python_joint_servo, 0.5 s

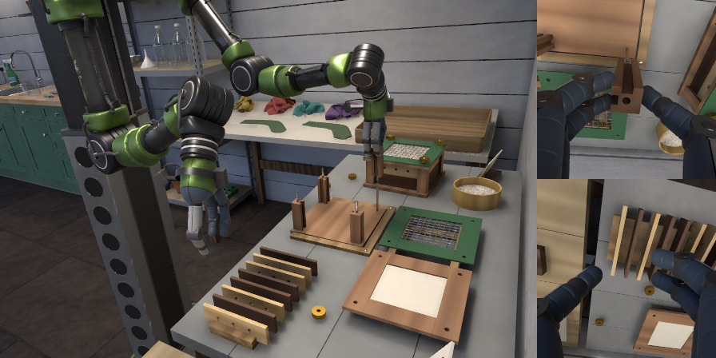R joints 19 -4 122 -36 -97 -125, 402 -400 203, 0 0 -100, -8 100 0, 45, tips 0 -31 145, 12 31 146, -12 31 146. L joints -21 34 67 -41 -103 -90, 649 75 196, 3 0 -100, 22 97 0, 20, tips 0 19 145, 12 -18 146, -12 -18 146. Torso joints 788. Base. Camera 715 -913 565, -32 86 -40, 95 31 -10
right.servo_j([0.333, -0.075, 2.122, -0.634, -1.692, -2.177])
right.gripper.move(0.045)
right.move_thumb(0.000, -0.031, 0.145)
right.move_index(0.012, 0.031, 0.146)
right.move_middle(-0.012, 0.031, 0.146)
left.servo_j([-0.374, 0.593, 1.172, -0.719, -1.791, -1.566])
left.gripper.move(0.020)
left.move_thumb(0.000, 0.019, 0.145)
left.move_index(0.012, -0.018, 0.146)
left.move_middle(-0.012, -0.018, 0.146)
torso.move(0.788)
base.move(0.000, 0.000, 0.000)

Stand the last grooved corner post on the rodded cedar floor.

right.move_thumb(0.000, -0.032, 0.145)
right.move_index(0.012, 0.030, 0.147)
left.servo_j([-0.375, 0.589, 1.140, -0.714, -1.763, -1.541])
left.gripper.move(0.005)
left.move_thumb(0.000, -0.002, 0.136)
left.move_index(0.012, 0.002, 0.138)
left.move_middle(-0.012, 0.002, 0.137)
